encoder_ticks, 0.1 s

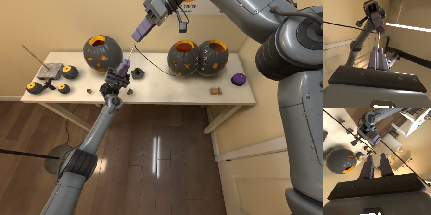R joints 113 13 -111 41 -53 76 94, 649 -33 359, -14 80 -59, -79 27 55, 22. L joints 49 6 -47 46 35 86 16, 614 29 280, -12 -58 81, 12 80 59, 2. Torso joints 438. Base. Camera 222 -15 632, 45 -11 -89, -24 -97 0
3336,2193,780,2516,1445,2909,3118,22,2600,2116,1511,2576,2450,3027,2232,2,438,0,0,2048

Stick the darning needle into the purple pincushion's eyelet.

3335,2194,780,2521,1446,2906,3112,22,2600,2116,1511,2577,2450,3026,2232,0,438,0,0,2048
